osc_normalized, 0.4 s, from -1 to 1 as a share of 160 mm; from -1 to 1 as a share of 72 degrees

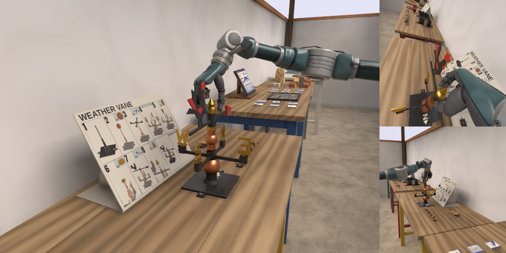R 719 -9 255, -14 14 -98, 72 70 0, 38, tips 15 20 124, 23 73 125, 7 73 126, -10 41 66, -22 39 59. Base. Camera 572 777 429, 26 -93 -28, -96 -26 -2

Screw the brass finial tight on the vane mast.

[0.004, 0.003, -0.004, 0.000, 0.000, 0.000, 0.50, 0.002, 0.061, 0.000, 0.000, -0.062, 0.000, 0.000, -0.062, 0.000, 0.000, 0.000, 0.000, 0.000, 0.000, 0.000, 0.000, 0.000, 0.000]
